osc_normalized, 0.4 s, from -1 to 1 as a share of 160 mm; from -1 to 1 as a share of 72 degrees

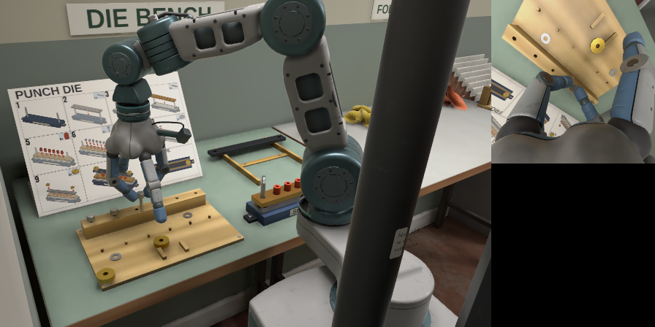R 432 308 91, 1 0 -100, -16 99 0, 10, tips 0 -14 157, 109 0 150, 0 15 157, -109 0 149. Base. Camera -296 411 514, 81 -37 -44, -40 -92 4

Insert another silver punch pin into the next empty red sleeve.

[-0.027, -0.382, 0.185, 0.002, 0.004, -0.142, 1.00, 0.000, 0.000, 0.000, -0.039, 0.000, 0.023, 0.000, 0.000, 0.000, 0.043, 0.000, 0.022, 0.000, 0.000, 0.000]
